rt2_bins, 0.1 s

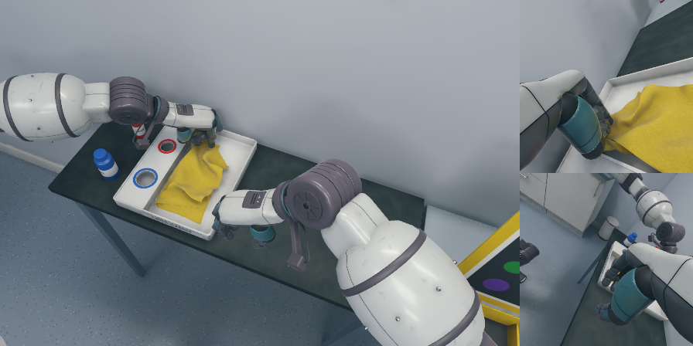R 556 -120 132, 1 0 -100, -6 100 0, 37, tips 21 29 153, 30 87 154, 6 87 154. L 799 111 24, 20 -15 -97, -65 72 -25, 0, tips 30 -54 100, 26 -60 154, 8 -55 93. Base. Camera 314 -240 777, 51 20 -84, 43 -90 4

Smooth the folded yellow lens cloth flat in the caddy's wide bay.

0 128 128 128 128 128 128 176 128 128 128 128 128 128 128 128 128 125 130 128 128 128 128 255 128 128 128 128 127 129 128 128 128 128 128 128
